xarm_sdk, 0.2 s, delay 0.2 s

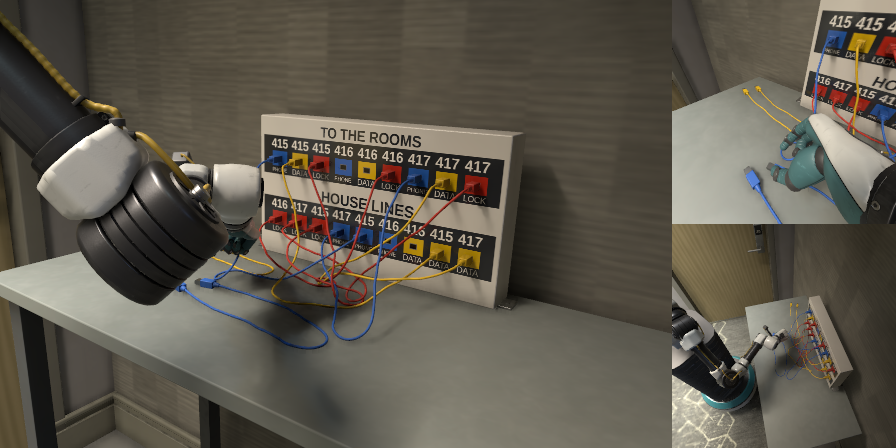R 451 -358 911, 24 49 -84, 94 -32 8, 15, tips 15 26 125, 15 68 126, 6 43 74, -10 40 66, -21 39 60. Base. Camera -468 -548 1219, 97 -3 -26, -3 -100 3
arm.set_servo_cartesian([451.3, -358.1, 910.9, 174.4, -32.7, 74.3])
arm.set_gripper_position(131)
arm.move_thumb(14.8, 25.8, 124.6)
arm.move_index(15.4, 68.0, 125.7)
arm.move_middle(6.1, 43.2, 74.0)
arm.move_ring(-9.8, 40.3, 65.7)
arm.move_little(-21.1, 38.7, 60.0)
base.move(0.0, 0.0, 0.0)

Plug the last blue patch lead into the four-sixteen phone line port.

arm.set_servo_cartesian([446.8, -361.9, 895.5, 179.8, -35.6, 65.5])
arm.set_gripper_position(130)
arm.move_thumb(14.7, 25.6, 124.5)
arm.move_index(14.6, 68.5, 125.4)
arm.move_middle(6.1, 43.3, 74.2)
arm.move_ring(-9.9, 40.4, 65.2)
arm.move_little(-20.8, 38.7, 60.0)
base.move(0.1, -0.1, 0.0)
